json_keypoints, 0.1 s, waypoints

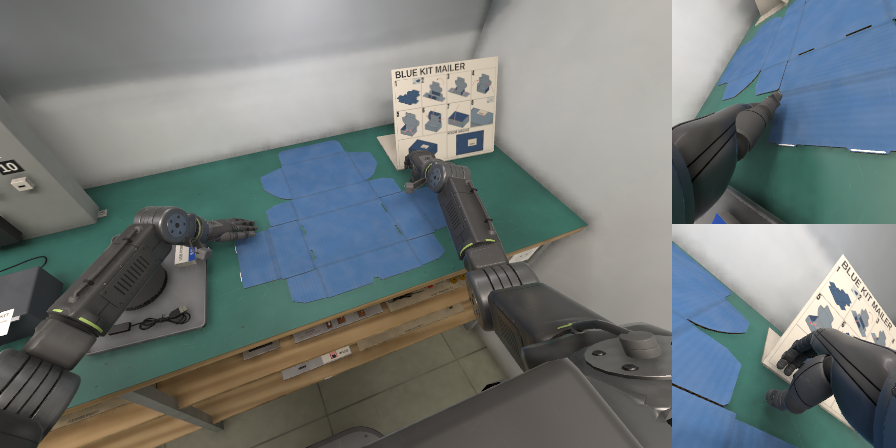R 680 -452 830, 43 -8 -90, 89 -15 43, 27, tips 12 20 104, 17 59 105, 4 59 105, -10 60 102, -23 61 92. L 599 66 799, -8 0 -100, -65 76 5, 24, tips 47 -87 62, 22 -118 85, 3 -129 86, -15 -122 82, -33 -104 71. Base. Head -20 50. Camera 127 -27 1399, 60 -22 -77, -34 -94 0
{"right": {"points": [628.4, -442.6, 938.1, 658.8, -448.3, 819.8, 700.7, -455.5, 840.3], "thumb": [12.2, 19.5, 104.2], "index": [17.3, 59.3, 105.0], "middle": [3.6, 59.3, 105.4], "ring": [-10.2, 59.5, 102.2], "little": [-23.0, 61.2, 91.6]}, "left": {"points": [609.1, 65.7, 918.3, 585.0, 82.3, 799.9, 613.1, 49.0, 797.5], "thumb": [46.7, -87.3, 62.4], "index": [21.9, -117.8, 84.8], "middle": [3.2, -129.2, 85.6], "ring": [-14.8, -121.6, 81.8], "little": [-33.1, -103.6, 71.4]}, "base": [0.0, 0.0, 0.000], "head": [-0.348, 0.873]}

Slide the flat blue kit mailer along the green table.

{"right": {"points": [628.2, -442.2, 933.0, 658.4, -447.9, 814.6, 700.6, -455.2, 835.2], "thumb": [12.3, 19.2, 104.2], "index": [17.2, 58.8, 104.6], "middle": [3.6, 58.8, 104.8], "little": [-22.9, 60.8, 91.6]}, "left": {"points": [609.0, 65.1, 918.0, 584.7, 82.5, 799.7, 612.6, 48.9, 797.1], "thumb": [46.2, -87.7, 62.4], "index": [22.2, -119.9, 81.6], "ring": [-15.2, -121.3, 82.0], "little": [-34.0, -103.4, 72.1]}, "base": [0.2, 0.5, -0.001], "head": [-0.335, 0.859]}
